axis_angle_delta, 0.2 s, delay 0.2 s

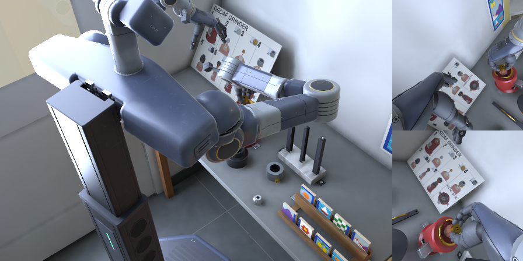R 477 2 959, 0 -1 -100, 98 19 0, 17, tips 16 31 124, 24 61 125, 6 64 125, -10 40 61, -21 40 55. L 515 188 1094, 0 0 -100, -83 56 0, 96, tips 15 12 123, 21 -106 124, 4 -106 125, -13 -107 122, -28 -104 102. Base. Camera -432 -672 1981, 48 50 -72, 65 -75 -8

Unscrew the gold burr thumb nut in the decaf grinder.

right position: -0.1 0.0 -0.1; rotation: 0.00 0.01 1.00 39.2; gripper: 0.2; thumb: -0.1 1.4 -0.4; index: -0.2 -0.8 -0.2; middle: 0.0 -0.5 -0.2; ring: 0.0 0.0 -0.3; little: 0.0 0.0 -0.3
left position: 0.1 0.0 0.0
base: 0.0 0.0 0.0
